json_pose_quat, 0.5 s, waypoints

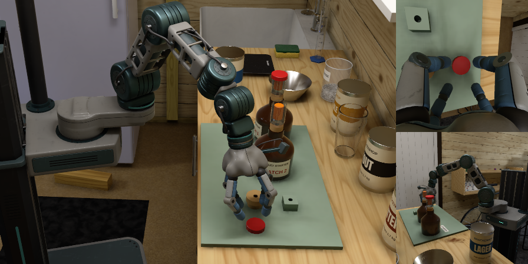R 432 -482 70, 14 -31 -94, -87 -50 4, 63, tips 0 -41 157, 41 0 158, 0 41 158, -41 0 157. Base. Camera 31 -1419 938, 22 81 -55, 97 -25 3
{"arm": {"position": [0.432, -0.482, 0.070], "rotation": [0.103, 0.854, -0.490, 0.140], "gripper": 0.063, "thumb": [0.000, -0.041, 0.157], "index": [0.041, 0.000, 0.158], "middle": [0.000, 0.041, 0.158], "ring": [-0.041, 0.000, 0.157]}, "base": [0.000, 0.000, 0.000]}

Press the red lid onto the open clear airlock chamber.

{"arm": {"position": [0.440, -0.498, 0.036], "rotation": [0.002, 0.867, -0.498, 0.002], "gripper": 0.064, "thumb": [0.000, -0.041, 0.158], "middle": [0.000, 0.042, 0.158], "ring": [-0.042, 0.000, 0.157]}}
